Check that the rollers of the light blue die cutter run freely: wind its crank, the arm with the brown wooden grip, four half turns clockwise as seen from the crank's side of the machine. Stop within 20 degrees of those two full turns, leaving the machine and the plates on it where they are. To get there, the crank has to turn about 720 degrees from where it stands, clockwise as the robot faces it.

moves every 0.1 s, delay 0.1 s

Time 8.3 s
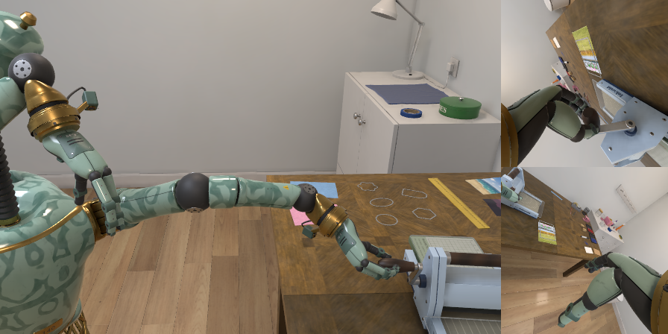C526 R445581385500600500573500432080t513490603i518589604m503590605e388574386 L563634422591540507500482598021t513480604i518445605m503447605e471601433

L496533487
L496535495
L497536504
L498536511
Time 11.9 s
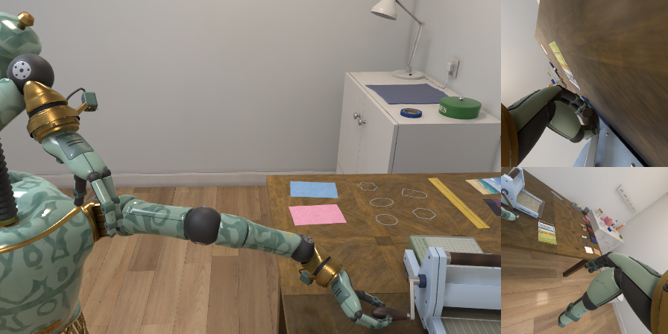C526 R445582385500600500573500432080t513490603i518589604m503590605e388574386 L563663423591540507500482598021t511479604i518445605m503446605e475617433

L501502536
L501494535
L501486533t504479494
L501479530
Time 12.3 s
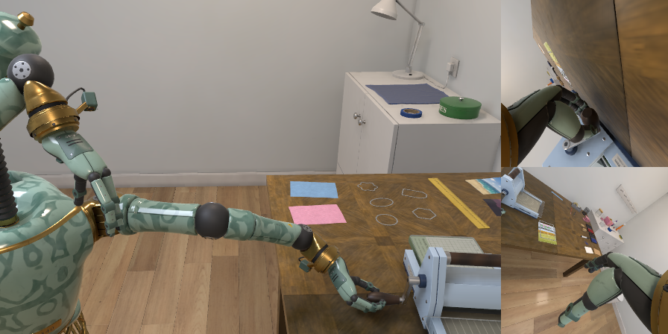C526 R445582385500600500573500432080t513490603i518589604m503590605e388574386 L564664438591540507501483598021t511479604i518445605m503446605e478619441

L500473524
L499468518
L499464510
L498461503
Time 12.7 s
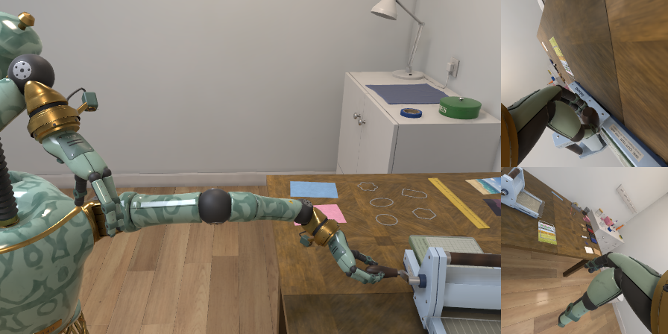C526 R445582385499600500573500432080t513490603i518589604m503590605e388574386 L565655447591540506501482598021t512478604i518444606m503446605e479614447

L497462494
L496466487
L496473484
L496482486
